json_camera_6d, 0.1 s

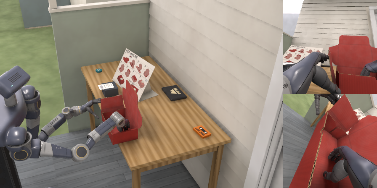R -121 256 2035, 21 81 54, -5 -55 84, 44, tips 14 17 125, 21 77 125, 4 77 125, -12 77 122, -28 79 109. L -279 108 2140, 92 39 -1, -38 92 -10, 96, tips 15 12 123, 21 -106 124, 4 -107 125, -12 -107 122, -28 -104 102. Base. Camera 2085, 0 -85 -52
{"right": {"position": [-0.121, 0.256, 2.035], "rotation": [-0.977, 0.198, 0.074, -0.048, -0.548, 0.835], "gripper": 0.044, "thumb": [0.014, 0.017, 0.125], "index": [0.021, 0.077, 0.125], "middle": [0.004, 0.077, 0.125], "ring": [-0.012, 0.077, 0.122], "little": [-0.028, 0.079, 0.109]}, "left": {"position": [-0.279, 0.108, 2.140], "rotation": [0.035, -0.099, -0.994, -0.384, 0.918, -0.105], "gripper": 0.096, "thumb": [0.015, 0.012, 0.123], "index": [0.021, -0.106, 0.124], "middle": [0.004, -0.107, 0.125], "ring": [-0.012, -0.107, 0.122], "little": [-0.028, -0.104, 0.102]}, "base": [0.000, 0.000, 0.000]}

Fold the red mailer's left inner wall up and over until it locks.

{"right": {"position": [-0.119, 0.270, 2.041], "rotation": [-0.979, 0.191, 0.069, -0.050, -0.557, 0.829], "gripper": 0.043, "thumb": [0.015, 0.019, 0.125], "index": [0.021, 0.077, 0.125], "middle": [0.004, 0.077, 0.125], "ring": [-0.013, 0.077, 0.122], "little": [-0.028, 0.079, 0.109]}, "left": {"position": [-0.274, 0.109, 2.135], "rotation": [-0.035, 0.047, -0.998, -0.436, 0.898, 0.057], "gripper": 0.096, "thumb": [0.016, 0.012, 0.123], "index": [0.021, -0.105, 0.124], "middle": [0.004, -0.106, 0.126], "ring": [-0.012, -0.106, 0.122], "little": [-0.028, -0.104, 0.102]}, "base": [0.000, 0.000, 0.000]}
